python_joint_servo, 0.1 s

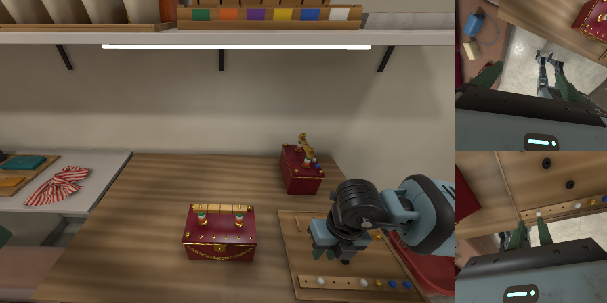R joints 86 68 -85 133 -105 84 -106, 331 -280 917, -1 1 -100, -15 -99 -1, 25. L joints 133 69 -75 130 -56 112 -111, 289 301 1205, 0 0 -100, 0 -100 0, 110. Torso joints 474. Base. Head -7 37. Camera 153 -11 1408, 79 -10 -60, -12 -99 0
right.servo_j([1.506, 1.184, -1.488, 2.325, -1.838, 1.472, -1.843])
right.gripper.move(0.025)
left.servo_j([2.315, 1.207, -1.312, 2.272, -0.982, 1.952, -1.939])
left.gripper.move(0.110)
torso.move(0.474)
base.move(0.000, 0.000, 0.000)
head.move(-0.121, 0.650)

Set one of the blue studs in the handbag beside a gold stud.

right.servo_j([1.458, 1.347, -1.492, 2.326, -1.854, 1.396, -1.990])
head.move(-0.122, 0.650)
